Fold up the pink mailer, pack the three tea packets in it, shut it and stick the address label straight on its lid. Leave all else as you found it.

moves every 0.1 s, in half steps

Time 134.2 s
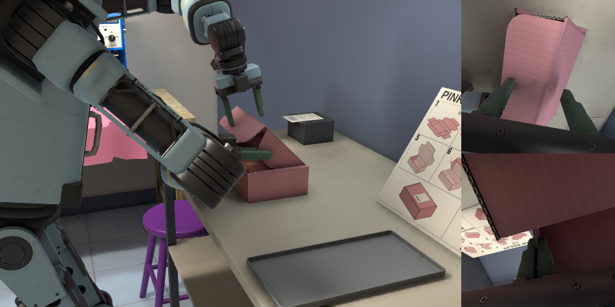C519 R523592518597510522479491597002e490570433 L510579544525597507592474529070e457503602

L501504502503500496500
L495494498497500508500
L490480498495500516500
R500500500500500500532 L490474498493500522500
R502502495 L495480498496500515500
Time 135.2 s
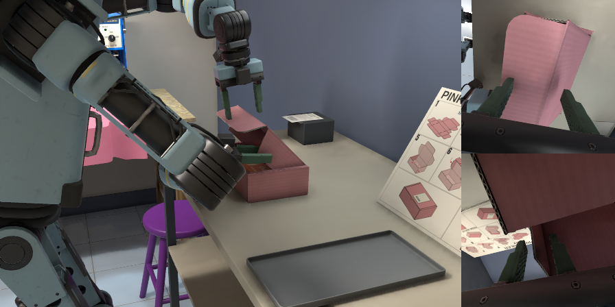C519 R520592516597510522479491597034e489570431 L508575543514599504594486530071e457502602

R447492471497496504500e491502478
R475492463496496504500e499488462
R504494442489492510500e509466428
R523494426485486519500e512442400
R538498438487486527500e513434406
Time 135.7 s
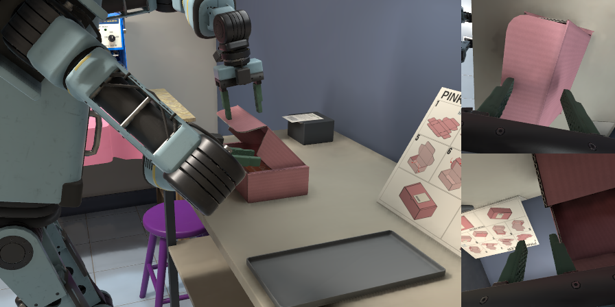C519 R515590502594521528472497596034e490564416 L508575543514599504594486530070e457502602

R551500463492490533496e513434433
R565504487497494542500e519434457
R575506502498496550493e523434475
R576508509498496555500e525438487 L501502502
R571510511498494555495e525442496
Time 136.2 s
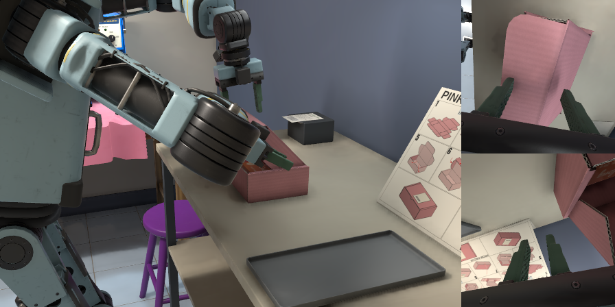C519 R533591499575557532469488594025e495546405 L508575543514599504594486530070e457502602

R563514518500492554500e525450510
R553516525500490554495
R546520533500486554500
R541522537499486552495
R539522536501486551500
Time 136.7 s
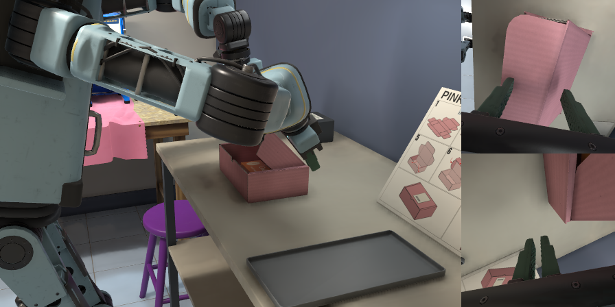C519 R547595506535585538469472591010e503536413 L508575543514599504594486530070e457502602

R534522536500486549500
R530520537500488545500
R525516537499488538500
R515518539499490534490
R498520555500492527500
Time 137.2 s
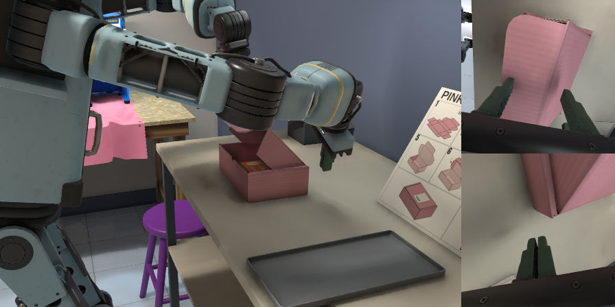C519 R555600517494591541472459587000e507538437 L509575543514599504594486530070e457502602

R482522572499492521500
R464526588496494515500
R456524590496496509500
R463516564e490502550
R473508536e496500515
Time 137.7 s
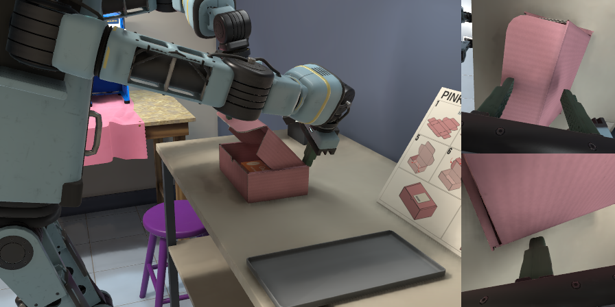C519 R546606538480590538473457586000e505541461 L509575543514599504594486530070e457502602

R477506525e498502505
R479504524
R488502515
hold
R499502498501500502500
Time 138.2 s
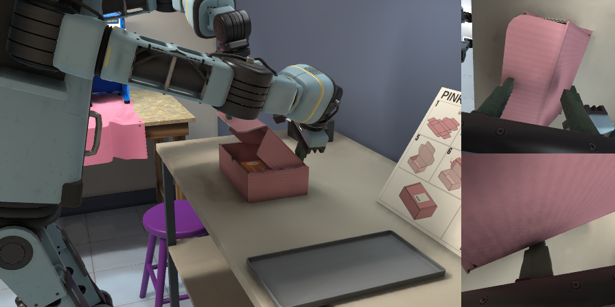C519 R542607542481590538473458586000e504541463 L509575543514599504594486530070e457502602

hold
hold
L501518502504500491504
L500538504506498481508
L502548504507498478500
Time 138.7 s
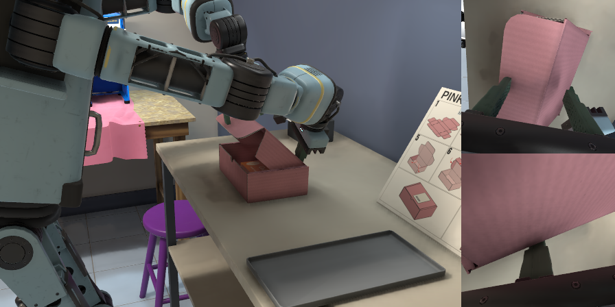C519 R542607542480590539473457586000e504541463 L509578544520598506593479530079e457503602

L506546504507500478500
L508544503507502478500e507512492
L511538504506500481500e506510490
R500500500 L508522503504500489500
hold
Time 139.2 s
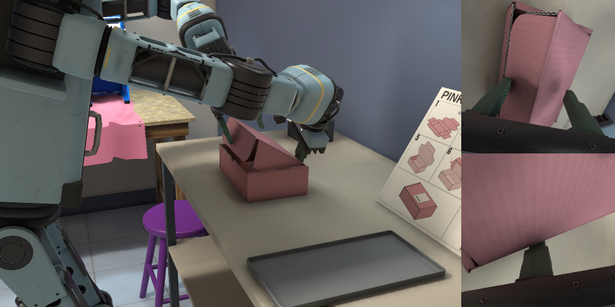C519 R542606542481590539473457586000e504541463 L510588544535593511588463529079e458506601

R498502501500500500500 L501504502
hold
hold
L507516501504502491493
L512530501505504484485
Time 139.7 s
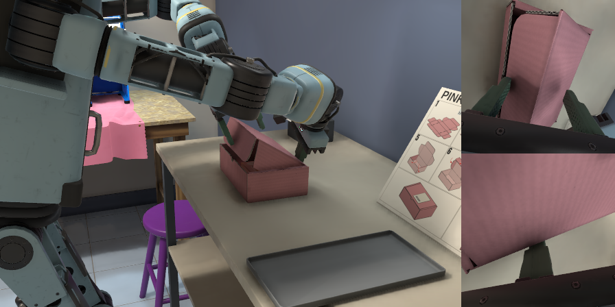C519 R542607542481590539473457586000e504541463 L511589544538592512588461527078e458507601

L504532500505502479500
L496524497505500479497
L491516496504500489500
L486510494500500504500
L487506496496500515500
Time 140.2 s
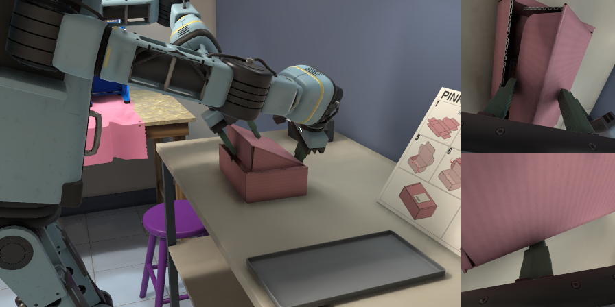C519 R541607542481590539473457586000e504541463 L510595544548587514583450525062e459511599

L489508496494500523500
L490510498493500526500
L492512497491500527503
L492512497491500527500
L493512499491500527500e503504496
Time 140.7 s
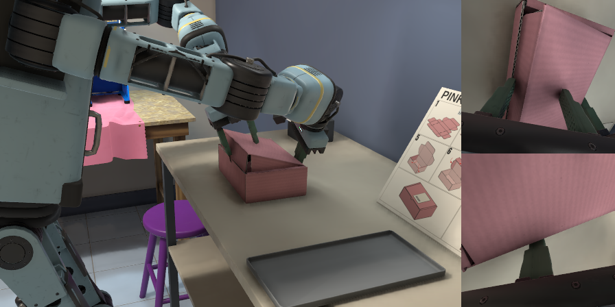C519 R541607542481590539473457586000e504541463 L508597543528596508591470528065e459512600

L490514498492500529503
L487514497493500526509
L487520497495500516500
L490528498497500508500
L492524497
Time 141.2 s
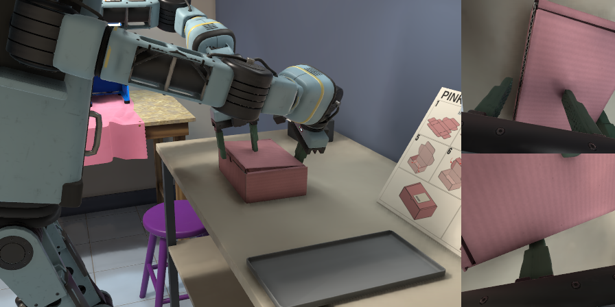C519 R542607542481590539473457586000e504541463 L505601542512599503595487529075e460515599

L493514499
L496506500
hold
L498504501501500502503
hold
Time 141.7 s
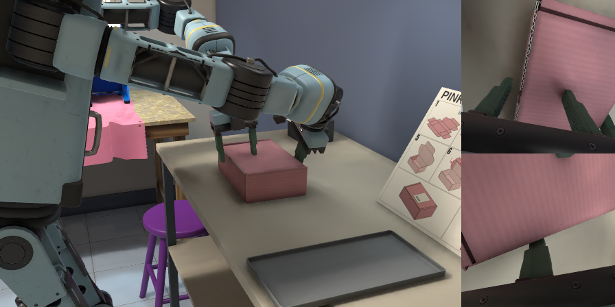C519 R542607542481590539473457586000e504541463 L505603542512599503595488529077e460516599

hold
hold
hold
R503456501497500499510 L501472502
R502412504489500496520 L502444508500500500500
R486400503473502491500 L512440523503500492500
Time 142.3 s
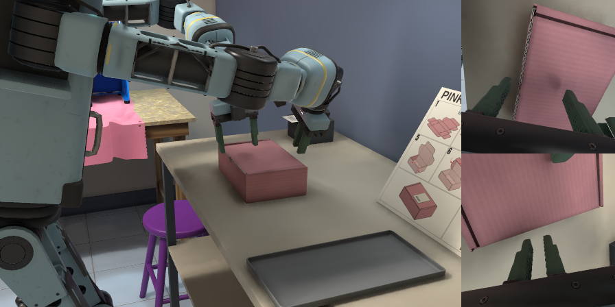C519 R542594542483593533472463589020e506536461 L505595543513599504595486528078e459513601

R461420502458502488512 L517464543504498487494
R452430502451502487500e499426547 L532480576508498476500e473474540
R455438500453502486500 L547486602511498465489e465476551
R470464499469502491500 L549490610512498462500e458488555
L549490610512498462491e457498553
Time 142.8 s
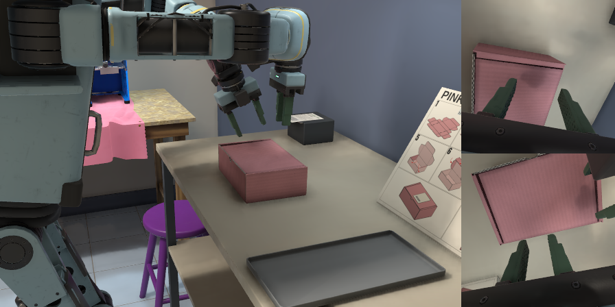C519 R532580542494600499472499596030e506520472 L516590567539591513587458528056e451507612

R499500498 L552490611513498460500e456504551
L550492612513498460491
L547492611513498460500
L546496613514498461491
R500500500 L545502612512498462500
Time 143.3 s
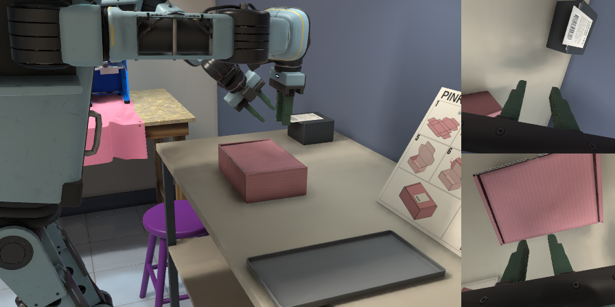C519 R532580542493600499472499596030e505520472 L529588598569568524565427522036e439511625

L547502611511496461500
L547504611513496460500e471552522
L543504604512498462500e478550514
L525502563509500478500
L508500521
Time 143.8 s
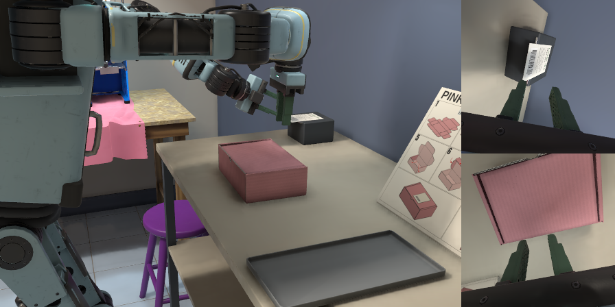C519 R532580542493600499472499596030e506520472 L539588622584544531542410515036e432523630

hold
L500500500
hold
hold
hold
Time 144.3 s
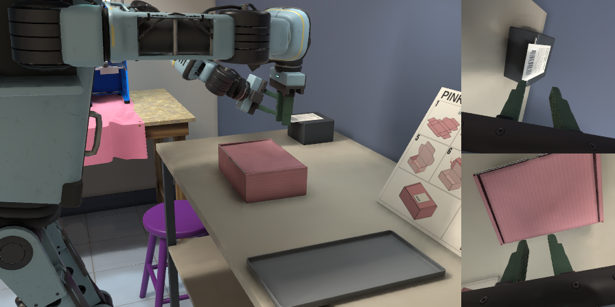C519 R532580542493600499472499596030e506520472 L539588622584544531541410515036e432523630

L502498499499500498500
hold
hold
L498526514505500484500
L496550527513502469500
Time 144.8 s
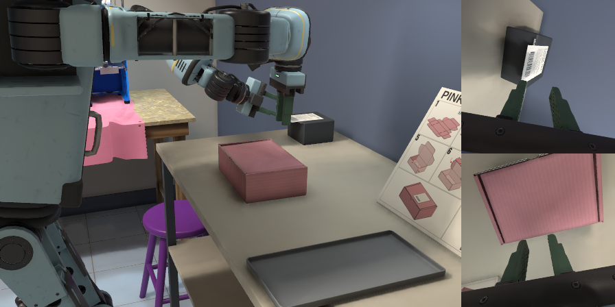C519 R532580542493600499472499596030e506520472 L539592623588536532534407513036e431527630

L498554528513504469500
L511532521509504473500
L527522518505502479500
L539518516505500484500
L535508511504500491500
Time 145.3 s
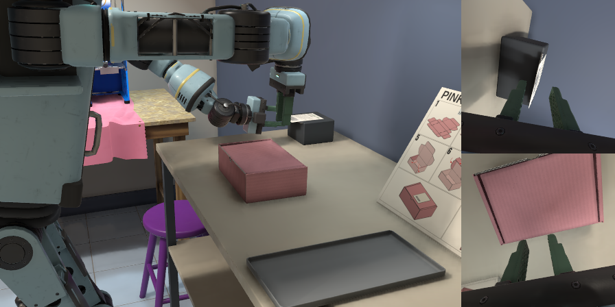C519 R532580542493600499472499596030e506520472 L545599629593515532514401505036e432544624

L522504507501500497464
L512500505
L503502501500500500500
L500500500
hold
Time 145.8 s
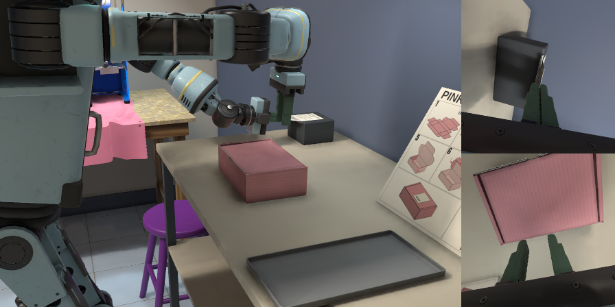C519 R532580542493600499472499596030e506520472 L547599630594514532513401505000e434546622

hold
hold
L500488500e502486504
L503474501
L504452498
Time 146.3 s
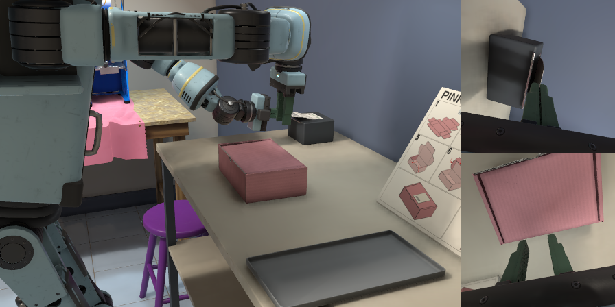C519 R532580542493600499472499596030e505520472 L548595630594514532513401505000e434543623

L504440494
L498444483
L489466465
L476476434e496480511
L463476404500502500500e499482507
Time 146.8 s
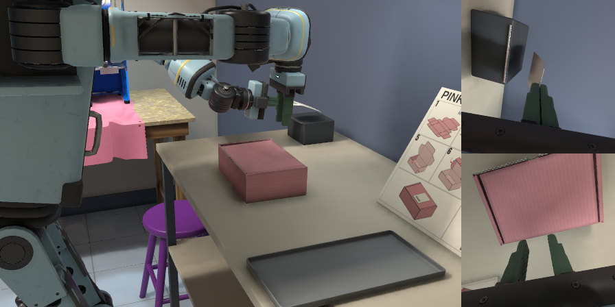C519 R532580542493600499472499596030e506520472 L544584619594514532514401505000e432536627

L453482394e499494503
L445490396e501504497
L439498397e505512493
L439498397e510518488
L439500397499502498500e513524482
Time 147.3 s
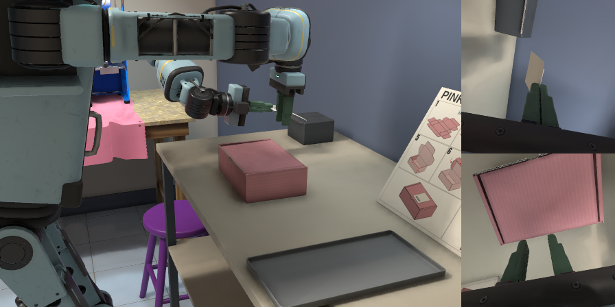C519 R532580542493600499472499596030e506520472 L528582590594515531514401504000e433537626

L439500397e519528475
L437498397e524530468
L437502397e528536459
L440500398e530538453
L445502400500502500500e533542445
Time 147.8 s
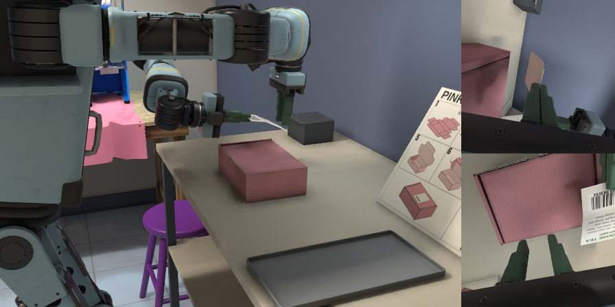C519 R532580542493600499472499596030e505520472 L511582563594514530514401505000e439545617

L467508404e535540437
L494516409e539538426
L518522403e539538413
L526530401500502500500e534536409
L518518437
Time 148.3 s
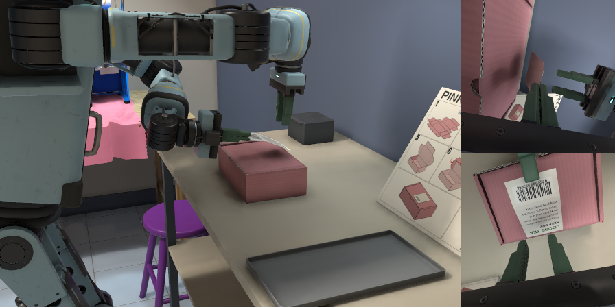C519 R532580542493600499472499596030e506520472 L512587537595514529514401504000e449556596

L505506479
hold
hold
R497516499500498500500 L488500499
R495532498 L479502497
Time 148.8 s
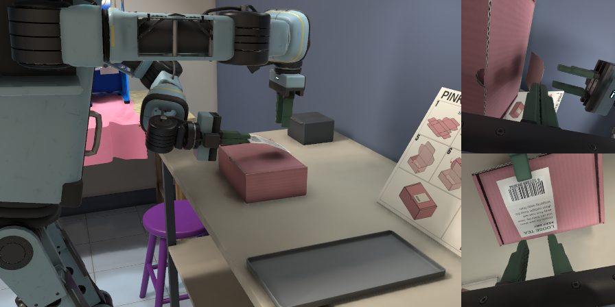C519 R531582542493600499471499596030e505520472 L511588536595514529514401504000e450557594

R492540497 L484512499
R493536499 L496520502
R493538499499498498500 L503524501
R495540498 L499522498
R496550500 L497520499
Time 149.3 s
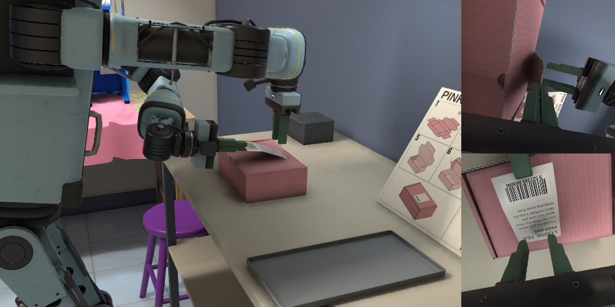C519 R530593542494600498471500596030e505526471 L509593536595514529514401504000e448560593

R500558500 L498520501
R498550501 L500514500
R500534500 L500504500500502500510
R500516500500500500500 L500498500
R500516500 L499498498500500500500
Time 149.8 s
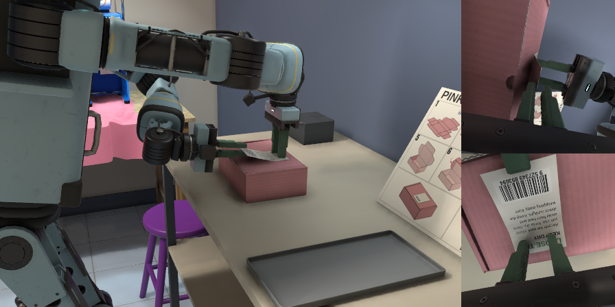C519 R529601542494600498471500596030e503532473 L509595536595514528513401504010e447561593

hold
L500498500
L476496497e502500499
L453494490e490516498
L452496489e475534499
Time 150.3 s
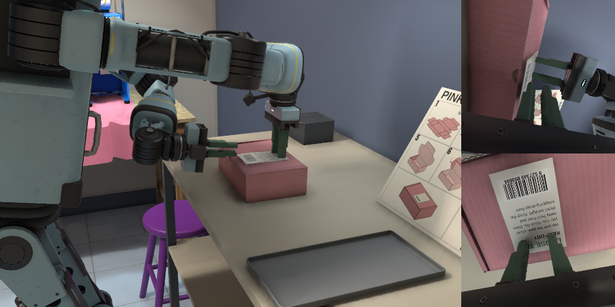C519 R529601542494600498471500596030e503532473 L502594534595514528514401504010e447563592

L465502493500498500500e469538500
L480510497e474530497
L490520498e476526497
L498536501e467534497
L504548503e468534494
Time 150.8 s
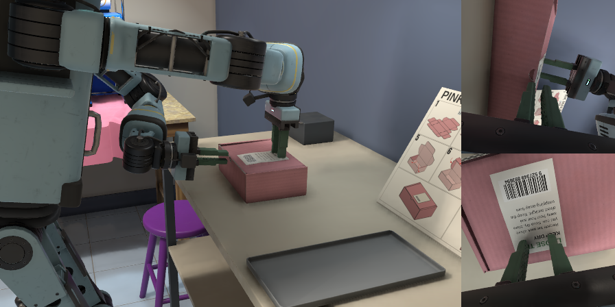C519 R529601542494600498471500596030e503532473 L498601533595514529514401504010e438572592

R495516498 L513544504
R489516496 L523532506
R485516496e504500494 L518516504
R481516494e503500492 L505506502
R476516492
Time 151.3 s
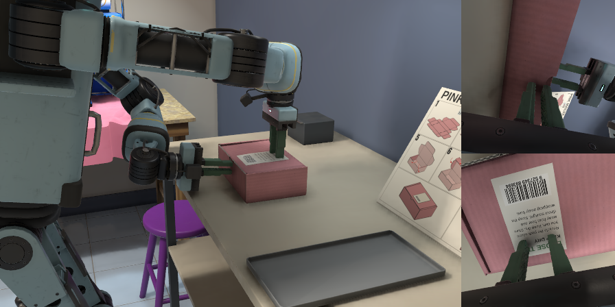C519 R528601541496600499471500596030e504531471 L500606534595514529513401504010e436575590

R473516491
R470514490 L504500503
R466514490
R463514489
R462514488
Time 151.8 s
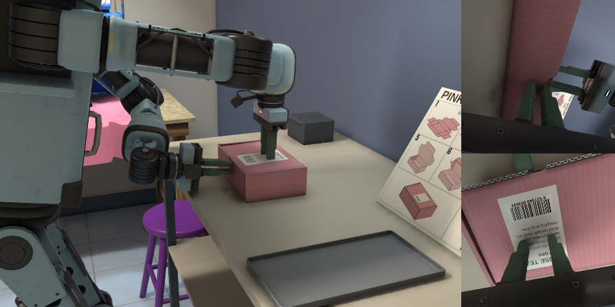C519 R522601539496600499471500596030e506531467 L500606534595514529513401504010e436575591

R461514489
R461514489
R460512487
R457512486
R460512487
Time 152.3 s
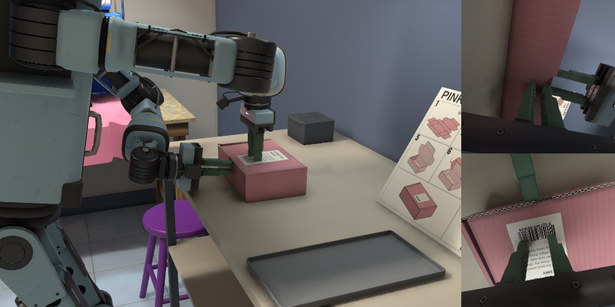C519 R513601537496600499471500596030e507531463 L500606534595514529513401504010e436575591

R460512487
R461512489498500505500e502502490
R461510489
R460510487
R462510488
